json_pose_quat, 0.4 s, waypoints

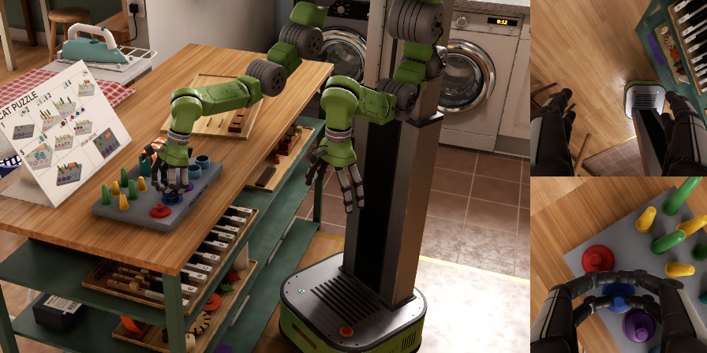R 684 -84 60, 34 2 -94, 5 -100 0, 0, tips 18 -9 130, 18 4 130, -18 16 130, -18 -16 130. L 424 310 175, 0 0 -100, 0 -100 0, 126, tips 18 74 147, 18 -74 147, -18 -74 147, -18 74 147. Base. Camera 1307 1260 1016, -49 -69 -53, -82 58 1
{"right": {"position": [0.684, -0.084, 0.060], "rotation": [0.005, -0.984, -0.024, -0.175], "gripper": 0.000, "thumb": [0.018, -0.009, 0.130], "index": [0.018, 0.004, 0.130], "middle": [-0.018, 0.016, 0.130], "ring": [-0.018, -0.016, 0.130]}, "left": {"position": [0.424, 0.310, 0.175], "rotation": [0.000, -1.000, 0.000, 0.001], "gripper": 0.126, "thumb": [0.018, 0.074, 0.147], "index": [0.018, -0.074, 0.147], "middle": [-0.018, -0.074, 0.147], "ring": [-0.018, 0.074, 0.147]}, "base": [0.000, 0.000, 0.000]}

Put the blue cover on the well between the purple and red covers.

{"right": {"position": [0.682, -0.083, 0.048], "rotation": [0.007, -0.984, -0.028, -0.178], "thumb": [0.018, -0.007, 0.129], "index": [0.018, 0.002, 0.128], "middle": [-0.018, 0.013, 0.129], "ring": [-0.018, -0.013, 0.129]}, "left": {"rotation": [0.001, -1.000, 0.000, 0.000]}}
